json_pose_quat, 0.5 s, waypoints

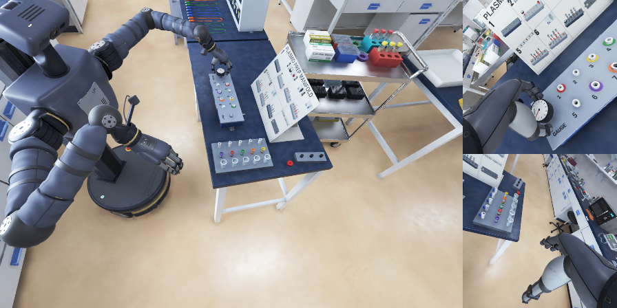R 484 -200 1034, 0 0 -100, 100 0 0, 96, tips 15 -12 123, 21 106 124, 4 106 125, -13 107 122, -28 104 102. L 536 479 890, -1 0 -100, -98 -21 1, 55, tips 15 -12 125, 23 -82 125, 7 -81 125, -10 -40 65, -21 -40 58. Base. Camera 716 -493 1663, -2 51 -86, 98 19 9
{"right": {"position": [0.484, -0.200, 1.034], "rotation": [0.000, 0.708, 0.707, 0.000], "gripper": 0.096, "thumb": [0.015, -0.012, 0.123], "index": [0.021, 0.106, 0.124], "middle": [0.004, 0.106, 0.125], "ring": [-0.013, 0.107, 0.122], "little": [-0.028, 0.104, 0.102]}, "left": {"position": [0.536, 0.479, 0.890], "rotation": [0.002, 0.777, -0.629, -0.002], "gripper": 0.055, "thumb": [0.015, -0.012, 0.125], "index": [0.023, -0.082, 0.125], "middle": [0.007, -0.081, 0.125], "ring": [-0.010, -0.040, 0.065], "little": [-0.021, -0.040, 0.058]}, "base": [0.000, 0.000, 0.000]}

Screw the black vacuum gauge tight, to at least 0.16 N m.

{"left": {"position": [0.537, 0.480, 0.890], "rotation": [0.002, 0.986, -0.166, -0.002], "ring": [-0.010, -0.040, 0.066], "little": [-0.021, -0.039, 0.060]}}
